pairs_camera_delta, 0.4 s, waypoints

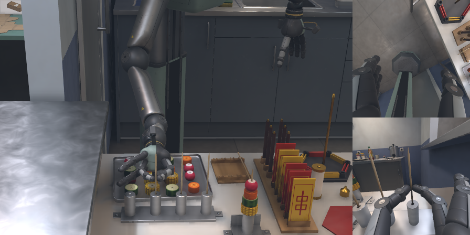R -55 161 1454, 6 40 -91, -100 0 -6, 3, tips 0 -11 145, 23 92 138, 0 10 147, -23 96 135. L 402 -212 1918, -2 91 41, -57 32 -75, 126, tips 0 76 145, 23 -74 147, 0 -74 147, -23 -74 147. Base. Camera 855, 2 -91 -41

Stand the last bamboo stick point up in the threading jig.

R: position x=+13 y=-26 z=+38 rotation rx=+4.3 ry=+0.2 rz=+0.0 grip=+13 thumb thumb_x=+0 thumb_y=-6 thumb_z=+0 index index_x=+0 index_y=+9 index_z=-6 middle middle_x=+0 middle_y=+6 middle_z=+0 ring ring_x=+0 ring_y=+5 ring_z=-4 | L: position x=+0 y=+0 z=+0 rotation rx=-0.1 ry=+0.0 rz=+0.0 | base forward=+0 left=+0 turn_left=+0.0
